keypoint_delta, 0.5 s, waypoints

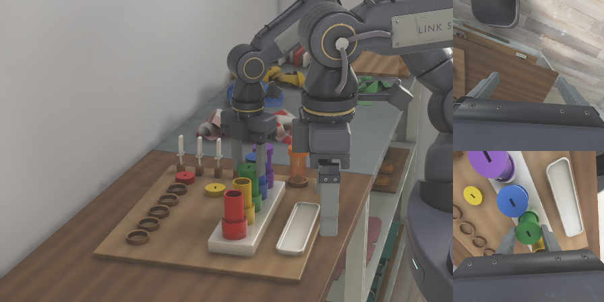R 33 623 1449, 0 100 0, 81 0 -59, 46. L 119 433 880, 0 100 0, -7 0 -100, 110. Base. Camera 758, -1 37 93, 100 2 0

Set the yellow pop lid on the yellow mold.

R500496499485500513515500491 L500500500 B500500500
